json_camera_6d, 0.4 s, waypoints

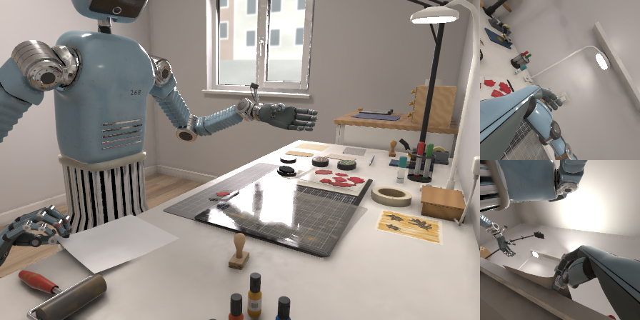R -397 174 718, 91 35 23, 39 -90 -18, 8, tips 19 81 126, 24 93 123, 6 118 127, -11 118 122, -27 121 106. L 172 -154 1032, -8 12 -99, -98 -19 6, 108, tips 16 -23 126, 25 -155 127, 7 -155 127, -11 -156 122, -28 -156 103. Camera 371, 2 -97 -26
{"right": {"position": [-0.397, 0.174, 0.718], "rotation": [-0.149, -0.253, 0.956, 0.393, -0.902, -0.178], "gripper": 0.008, "thumb": [0.019, 0.081, 0.126], "index": [0.024, 0.093, 0.123], "middle": [0.006, 0.118, 0.127], "ring": [-0.011, 0.118, 0.122], "little": [-0.027, 0.121, 0.106]}, "left": {"position": [0.172, -0.154, 1.032], "rotation": [0.180, -0.975, -0.130, -0.980, -0.189, 0.059], "gripper": 0.108, "thumb": [0.016, -0.023, 0.126], "index": [0.025, -0.155, 0.127], "middle": [0.007, -0.155, 0.127], "ring": [-0.011, -0.156, 0.122], "little": [-0.028, -0.156, 0.103]}}

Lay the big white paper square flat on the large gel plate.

{"right": {"position": [-0.377, 0.118, 0.700], "rotation": [-0.239, -0.251, 0.938, 0.469, -0.875, -0.115], "gripper": 0.000, "thumb": [0.020, 0.087, 0.124], "index": [0.023, 0.087, 0.121], "middle": [0.006, 0.117, 0.127], "ring": [-0.011, 0.118, 0.122], "little": [-0.027, 0.121, 0.106]}, "left": {"position": [0.172, -0.154, 1.032], "rotation": [0.180, -0.975, -0.130, -0.980, -0.189, 0.059], "gripper": 0.108, "thumb": [0.016, -0.023, 0.126], "index": [0.025, -0.155, 0.127], "middle": [0.007, -0.155, 0.127], "ring": [-0.011, -0.156, 0.122], "little": [-0.028, -0.156, 0.103]}}
